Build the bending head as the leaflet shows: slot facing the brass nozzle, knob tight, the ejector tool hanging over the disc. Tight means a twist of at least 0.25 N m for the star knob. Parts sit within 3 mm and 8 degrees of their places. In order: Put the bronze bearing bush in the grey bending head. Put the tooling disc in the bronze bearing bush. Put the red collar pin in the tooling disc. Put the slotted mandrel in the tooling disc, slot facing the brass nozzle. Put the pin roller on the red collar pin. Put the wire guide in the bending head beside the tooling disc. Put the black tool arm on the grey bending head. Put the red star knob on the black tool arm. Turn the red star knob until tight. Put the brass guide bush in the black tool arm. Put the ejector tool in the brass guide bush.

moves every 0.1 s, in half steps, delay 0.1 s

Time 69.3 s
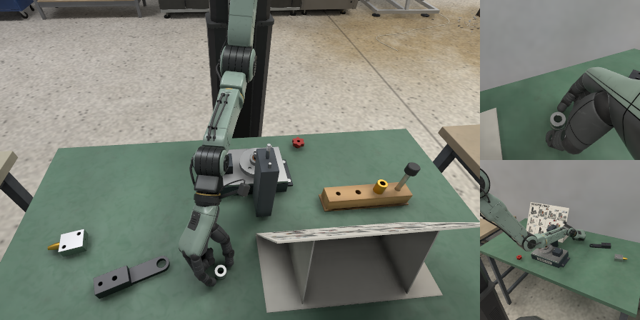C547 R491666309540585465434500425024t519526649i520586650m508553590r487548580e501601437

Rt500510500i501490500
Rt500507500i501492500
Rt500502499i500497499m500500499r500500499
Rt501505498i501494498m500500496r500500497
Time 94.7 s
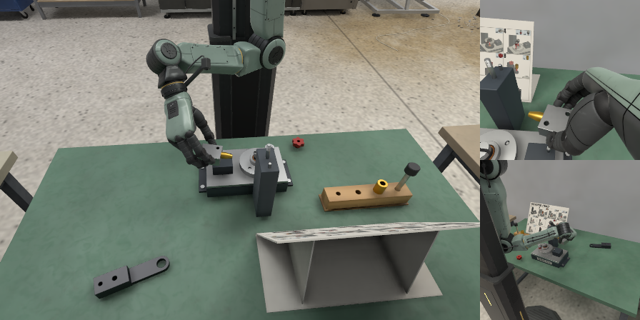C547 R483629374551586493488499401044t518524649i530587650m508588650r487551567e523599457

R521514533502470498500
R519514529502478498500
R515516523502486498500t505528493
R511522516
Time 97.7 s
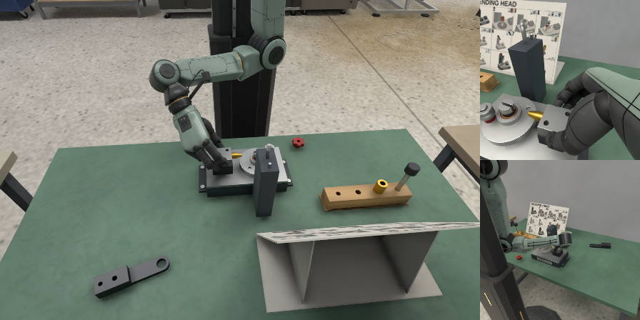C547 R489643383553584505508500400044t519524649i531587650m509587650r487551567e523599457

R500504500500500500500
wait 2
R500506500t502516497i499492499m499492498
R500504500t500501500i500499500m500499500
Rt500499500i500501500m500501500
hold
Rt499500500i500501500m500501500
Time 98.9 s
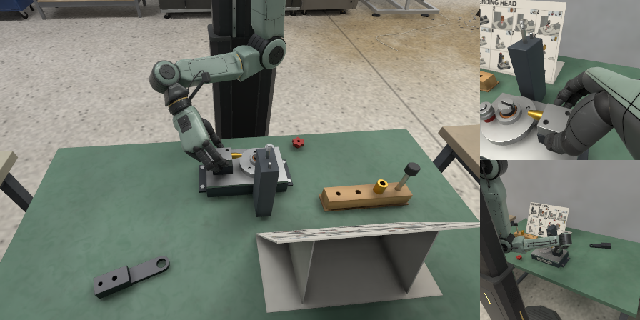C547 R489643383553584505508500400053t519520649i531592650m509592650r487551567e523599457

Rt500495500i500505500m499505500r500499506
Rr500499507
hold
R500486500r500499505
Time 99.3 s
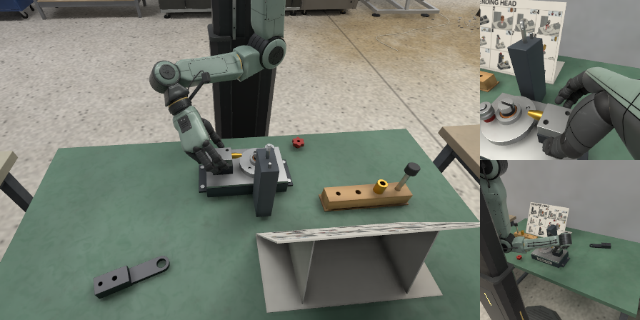C547 R489643383553584505508500400066t519513649i531598650m508599650r487549576e523599457

R500466498
R491454486500498504500
R481448467500496510500m500499500
R468452445497494520500t500501500
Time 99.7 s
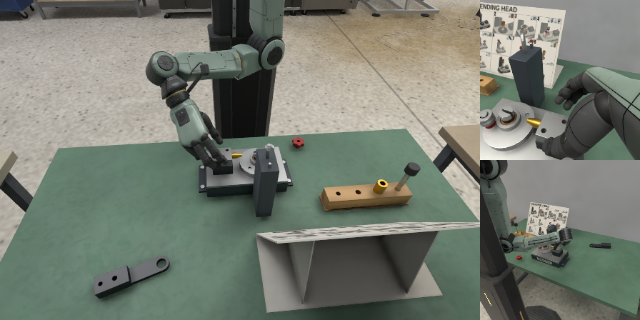C547 R487636381551586505509500400066t519513649i531598650m508599650r487548580e522599456

R453460426497492526500
R447470414495490530500t500503500i500499500m500499500
R445480410495490530500t501500500
R445488410495490530500t500502500m500498500
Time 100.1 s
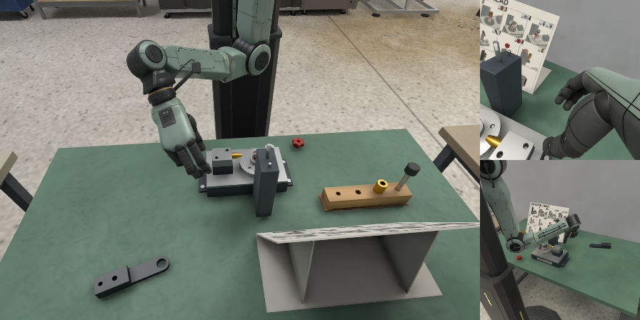C547 R477628364532594506516501401064t519515649i531598650m508598650r487548580e510599448

R443492410493492532500t500500499m500499500
R443498412491492532500t500501500i500499500
R445502412491490532500
R445510412489490534500
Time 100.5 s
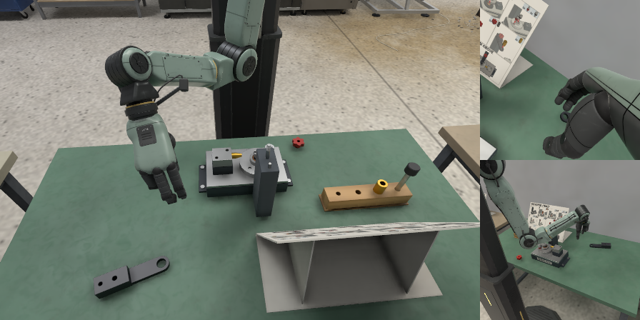C547 R463627344510599503523501403063t519515649i531597650m508596650r487548580e500597435

R445520414489490534500m500499500
R447534418489490534500t500501500i500499500
R451546422487490534500t500500499
R455558428487488536500t500502500m500499500
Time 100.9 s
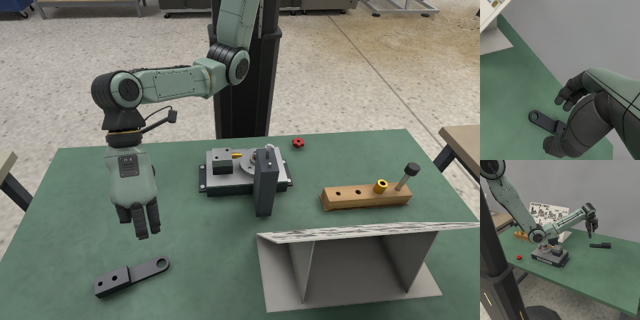C547 R450633325485599496531501405061t519516649i531596650m508596650r487548580e494594423

R456570434487488536500t500501500
R462578443485490531500i500499500
R470580453485492529500
R477566467487492524500
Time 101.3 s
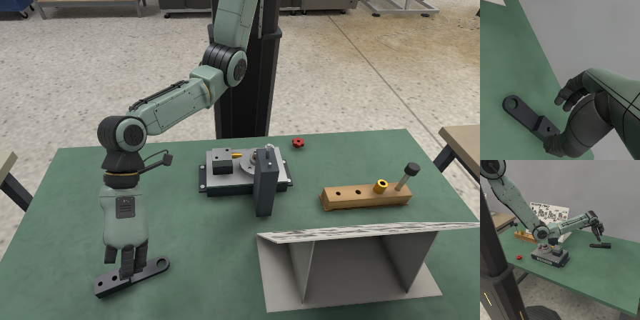C547 R440647310463592486538501408059t520517649i531596650m508595650r487549580e492591417

R487548482491494516500
R492526492
R496512500498500504500
hold
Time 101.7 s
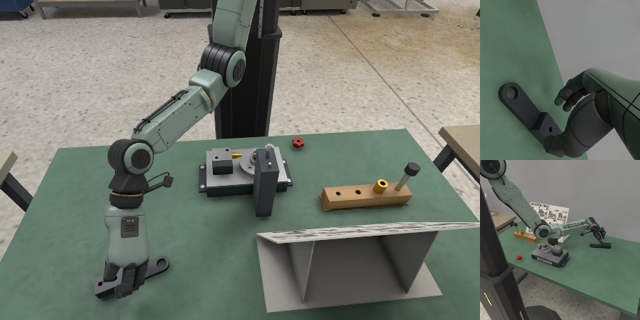C547 R437656305455587480541500409059t520517649i531595650m508595650r487549580e491590414

hold
hold
hold
R502516502
R500530502498500500500
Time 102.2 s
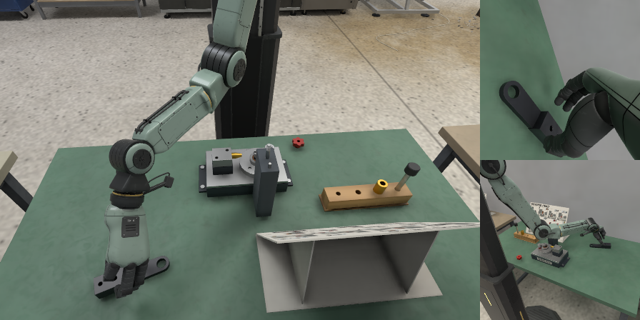C547 R437656305454587480541500409059t520517649i531595650m508595650r487549580e491590415

R496534500
R492528498
R490524498
R490518498
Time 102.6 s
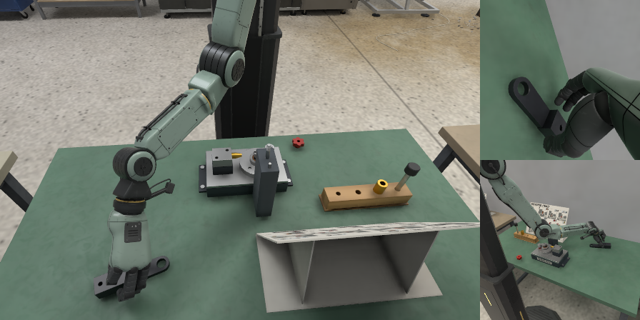C547 R436663305454587479541500409059t520517649i531595650m508595650r487549580e490589413

R494510498
hold
hold
Rt500501500i500498500m500498500
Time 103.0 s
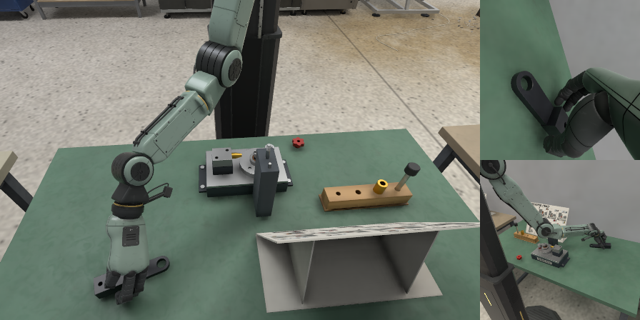C547 R435665305455587479541499409059t520517649i531595650m508595650r487548580e489588412

Rt500505500i500494500m500494500
Rt500508500i500491500m500491500
Rt500511500i500489500m500489500
Rt500511500i500489500m500489500
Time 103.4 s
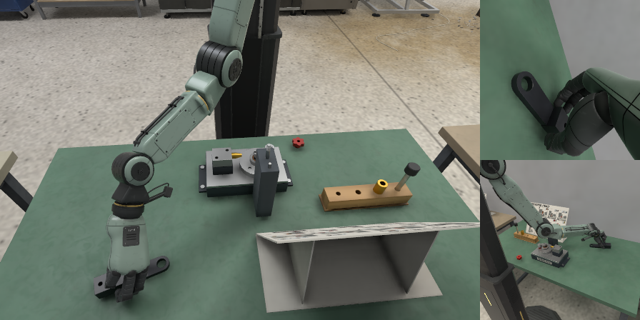C547 R435665305455587479541499409046t520523649i531588650m508588650r487548580e489588412

Rt500510500i500489500m500489500
Rt500499500i500498500m500498499
Rt501514496i499493497m500492496r500500498
Rt503530490i498486495m500486493r500500496
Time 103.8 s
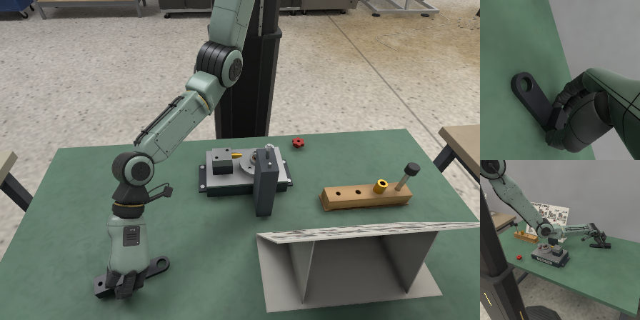C547 R435665305454586479541499409037t520526649i531582651m508582651r487548580e489588412

Rt504542485i497480493m499480491
Rt504540486r500500496
Rt504540486i498479494m499479492r500500497
Rr500500497
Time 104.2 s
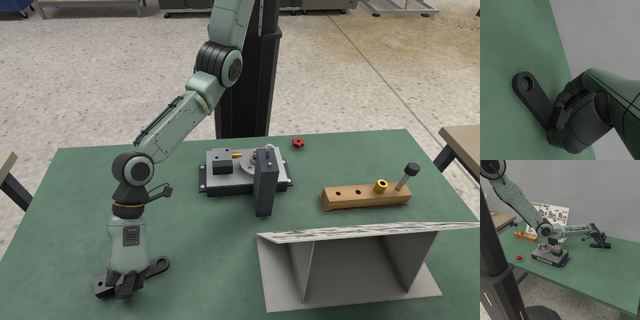C547 R435665305455587479541499409034t519529648i530581650m508581650r487549575e489588412

Rr500501497
hold
R500498500t504540485r500501497
R500484500
R500464500r500501497
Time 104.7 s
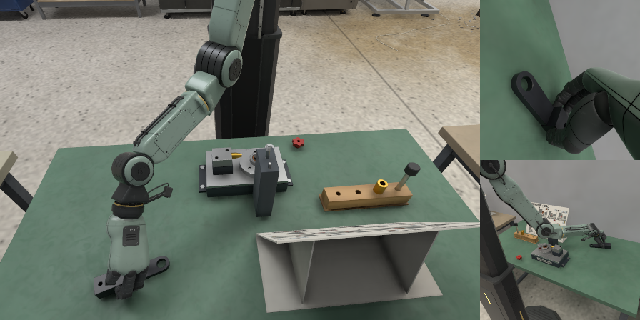C547 R435665305455587479541499409034t520529648i531581650m509581650r487550571e489588412

R498442498
R498434498
R502438500m498479491r500501499
R502452500
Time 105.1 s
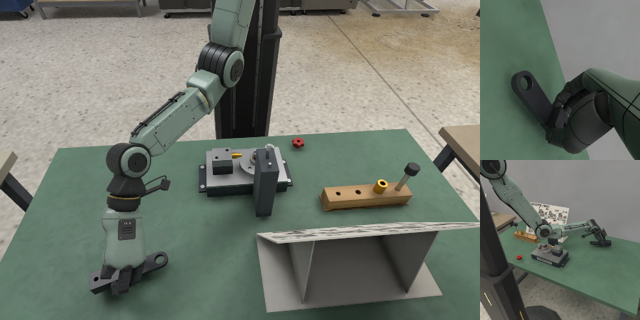C547 R435657305455587479541500409034t521529648i531581650m509581650r487551568e490589414

R500474498
hold
hold
R502492502
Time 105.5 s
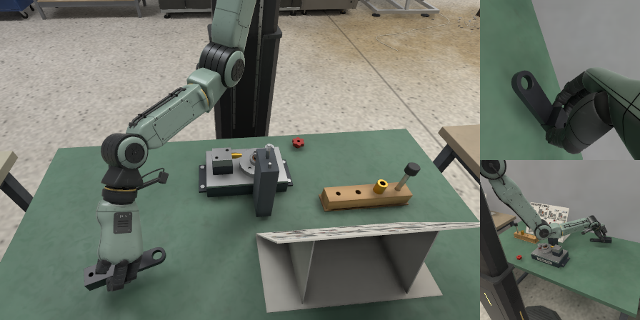C547 R435651305455587479541500409033t521529648i531581650m508581650r487551567e490590414

hold
B495500500
B485500500
B475500501
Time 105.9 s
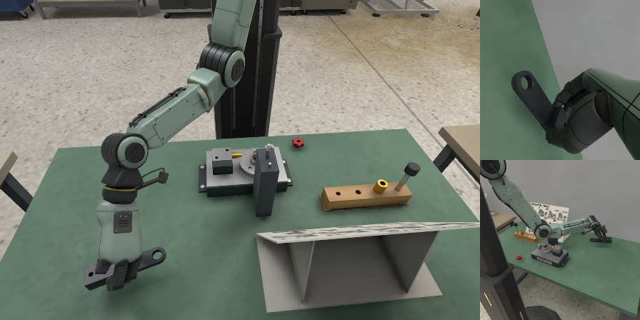C547 R435651305455587479541500409033t521529648i531581650m508581650r487551567e490590415

B466500501
B458500501
B451500501
B446500502
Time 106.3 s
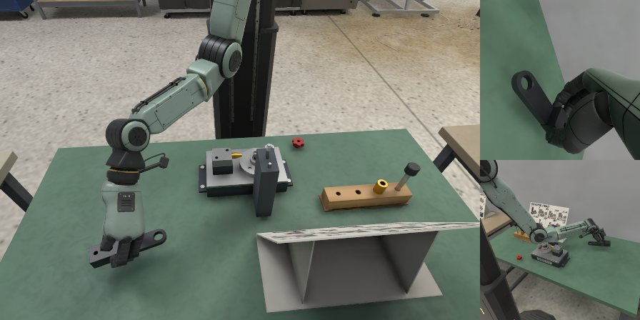C547 R433651319455587479541500409033t521529648i531581650m508581650r487551567e488590429

B443500502
B442500502
Rt502540485 B442500501
B444500501
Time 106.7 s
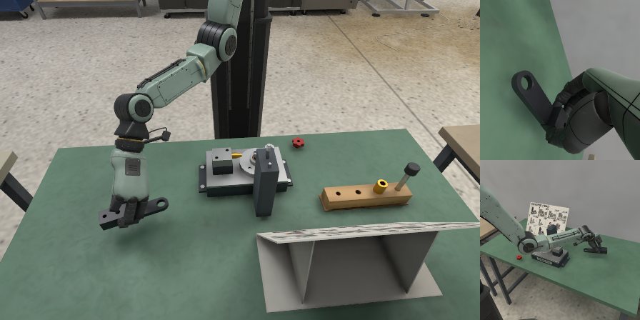C547 R430651343455587479542500409033t521529648i531581650m508581650r487551567e485590454

B449500501
B455500501
B463500501
R502496498 B472500501
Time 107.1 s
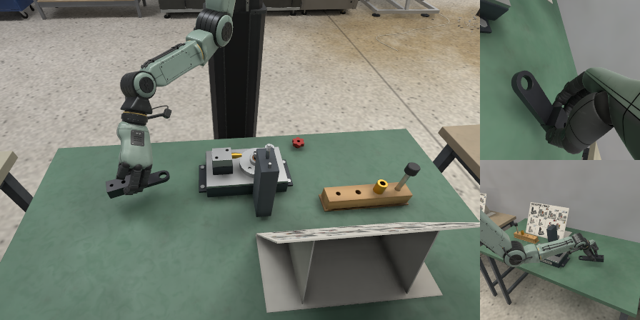C547 R426651366455587479542499409033t521529648i531581650m508581650r487551567e481590476

B481500500
B491500500
hold
hold
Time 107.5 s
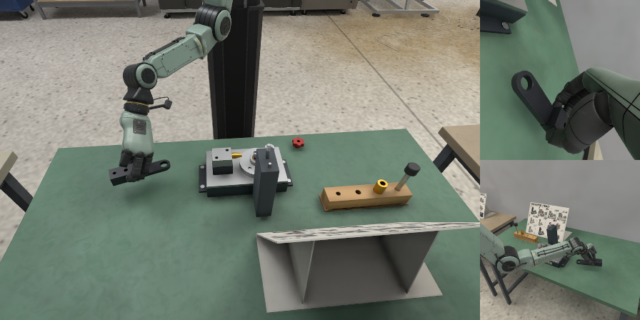C547 R425651375455587478542499409033t521529648i531581650m508581650r487551567e480590485

Rt501540485
hold
hold
R514482503500494500500
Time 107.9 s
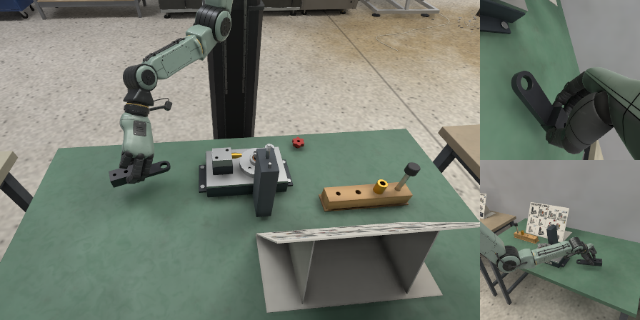C547 R425651374455587479542500409033t520529648i531581650m508581650r487551567e480590485

R528472499500490500500
R542460498500484500500
R552450498500478500500
R562438499500474500500
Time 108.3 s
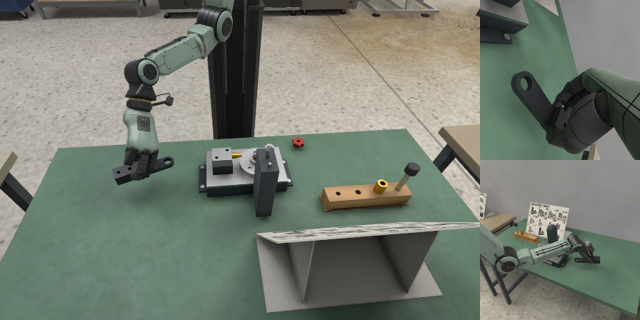C547 R431647374457587475549500413033t520529648i531581650m508581650r487551567e481591486

R572430499500470500500
R578426496500468500500
R580424494502466498500
R582422494502466498500
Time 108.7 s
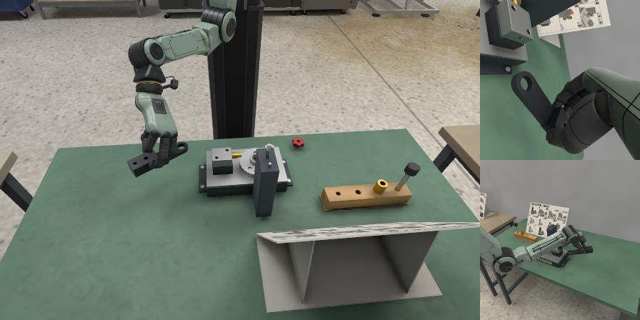C547 R446633373462586466567500425033t520529648i531581650m508581650r487551567e484592487

R580420496500466500500
R580422496500464500500
R580422496502464498500
R582424494502464498500
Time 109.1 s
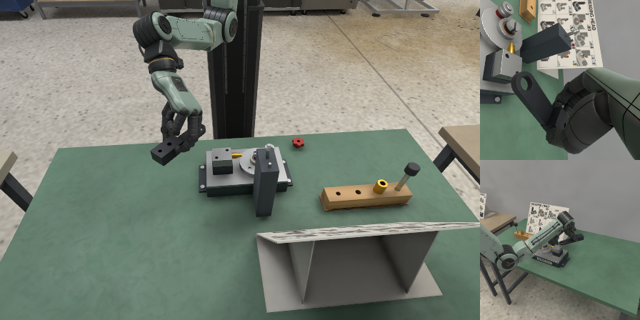C547 R464617371472586458584500446033t520529648i531581650m508581650r487551567e486590483

R584428494500464498500
R588432494500464498500
R592438494502464500500
R596446492502464500500
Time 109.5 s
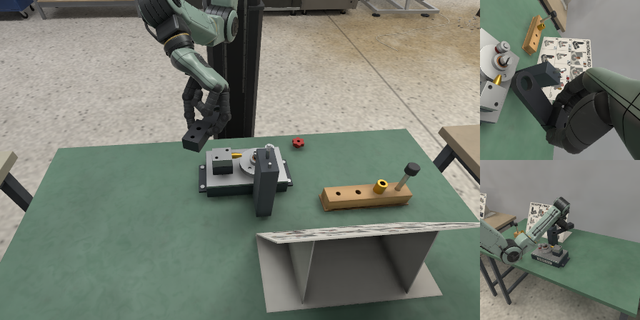C547 R483603369485587452595500470033t520529648i531581650m508581650r487551567e487587475

R600458493500464498500
R596478492500466498500
R588494494500468500500
R572504495500474500500
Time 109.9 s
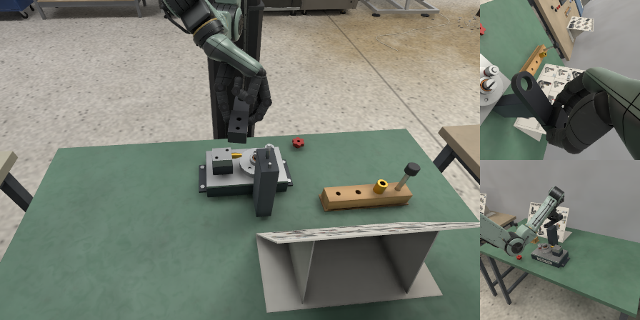C547 R505595367497587450600501496033t520529648i531581650m508581650r487551567e491583467

R552512496500482498500
R530520499500490498500
R512520503
R502508504
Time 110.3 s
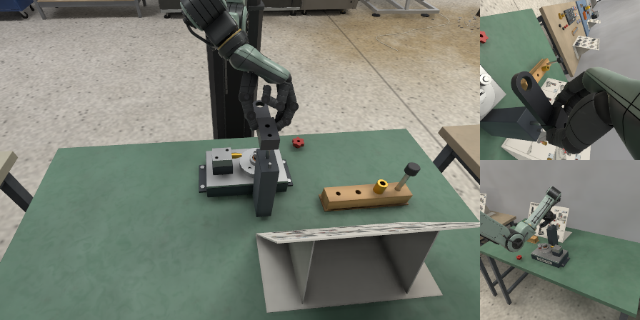C547 R518599366505587451599501511033t520529648i531581650m508581650r487551567e495581464

R500498504
hold
hold
hold
hold
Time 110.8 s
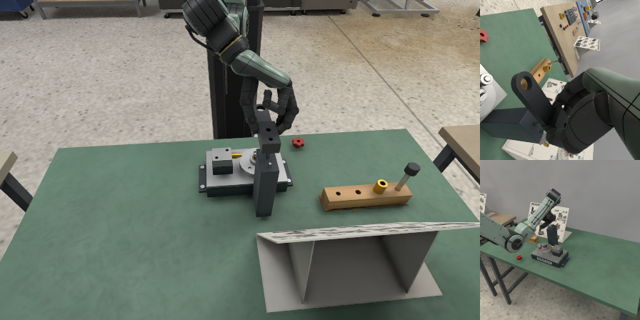C547 R518601366505587451599500511033t520529648i531581650m508581650r487551567e495582465

R500492506
hold
hold
hold
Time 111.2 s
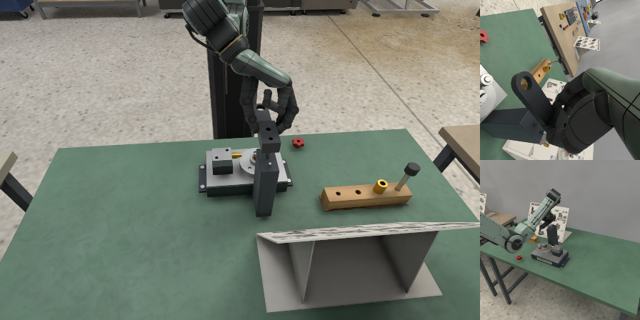C547 R518601366505587451599500511033t520529648i531581650m508581650r487551567e495582465

hold
R500494500502500500500
R502496498
R504498498502498500500
R504496498
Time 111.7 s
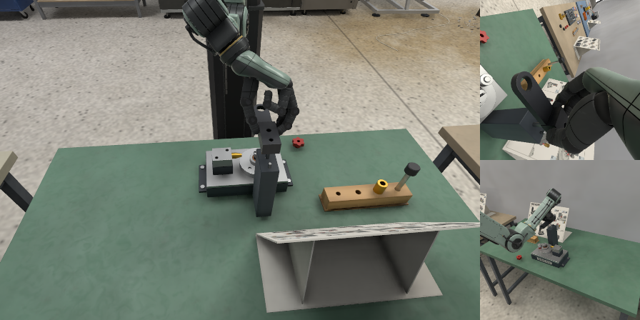C547 R518601365505587452599500511033t520529648i531581650m508581650r487551567e495582464

R504494498
R504494498502500498500
R502498500
R500500502
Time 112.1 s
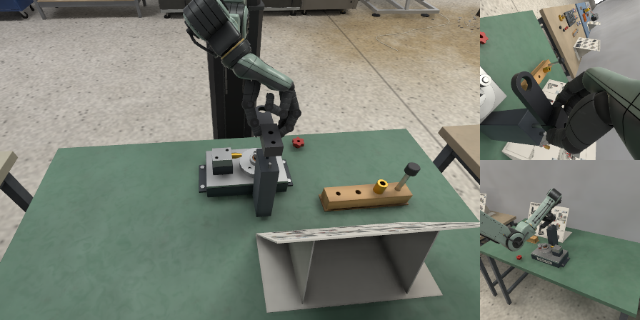C547 R519602364506588453599499512033t520529648i531581650m508581650r487551567e496581463

R500502504
R500498504
R500496504
R500498502
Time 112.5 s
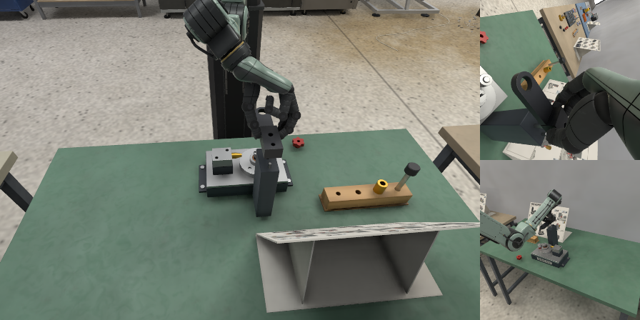C547 R519603365506588453599499512033t520529648i531581650m508581650r487551567e496581463

R500498502
R500498504
R500500504
R500504504
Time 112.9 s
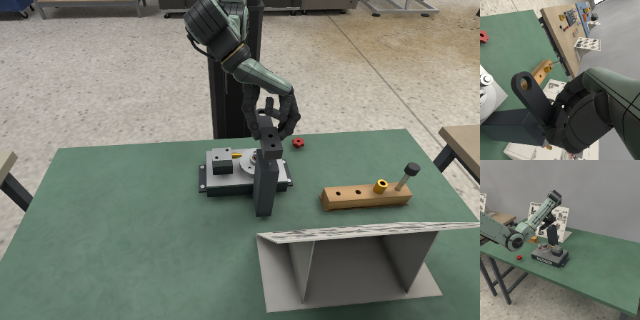C547 R519604364506588453599499512033t520529648i531581650m508581650r487551567e496581463

R500504502
R500504502
R500504502
R500506504
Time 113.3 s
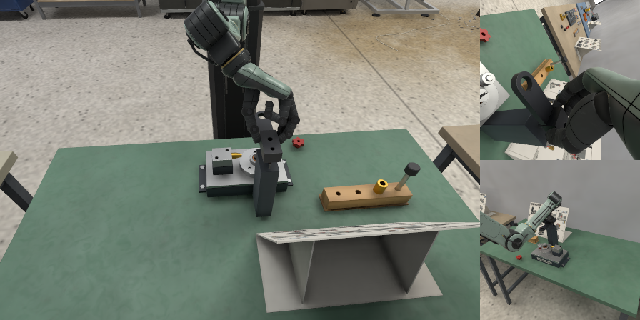C547 R519607364506588453599499512033t520529648i531581650m508581650r487551567e496581464

R500504504
R500504504t501539486i497478493
R500504502
R500506502
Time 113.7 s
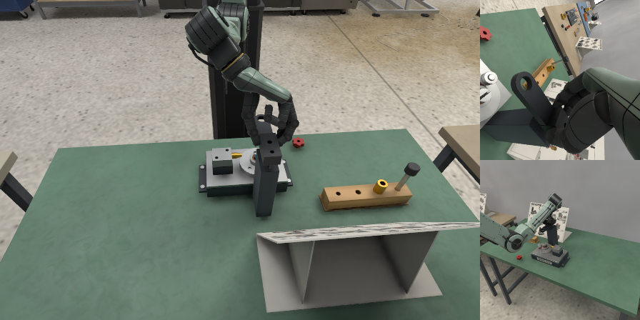C547 R519609364506588453599499512033t520529648i531581650m508581650r487551567e496582465

R500502502
R500498502
R500496502
R500498502
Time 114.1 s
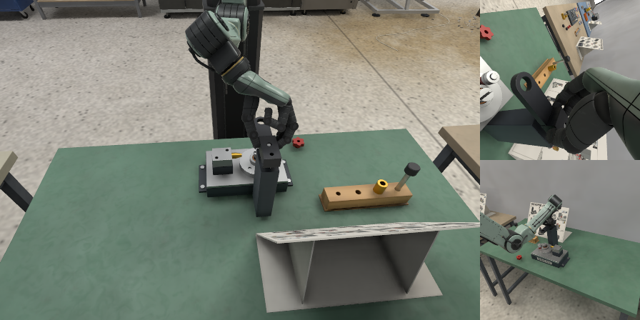C547 R519611364506588453599499512033t520529648i531581650m508581650r487551567e496582465

R500498502
R500500502
R500502502
R500504502
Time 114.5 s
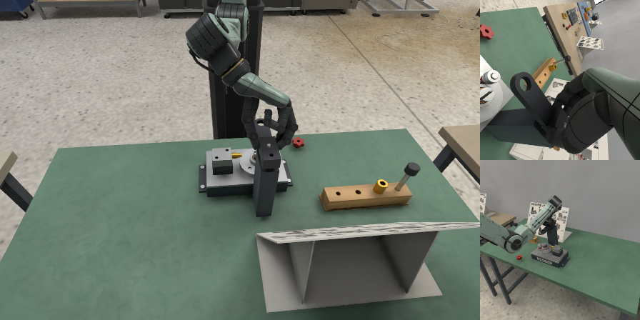C547 R519612364506588453599499512033t520529648i531581650m508581650r487551567e496582465

R500506502
R500510502
R500512500
R500504500
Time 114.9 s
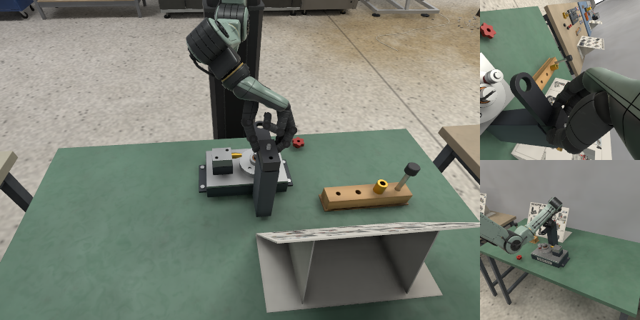C547 R519615365506588453599499512033t519528648i531581650m508581650r487551567e496583466

hold
R500498502
hold
hold
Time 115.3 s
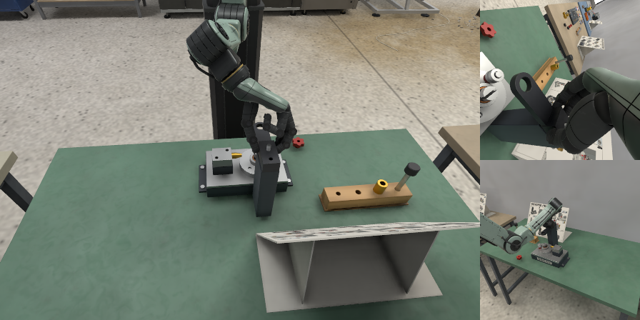C547 R519615365506588453599499512033t519528648i531581650m507581650r487551567e496583466

R500502500t500521495i498489497m500489496
R500500500t500499500i500499500m500499500
Ri500501500m500501500
hold
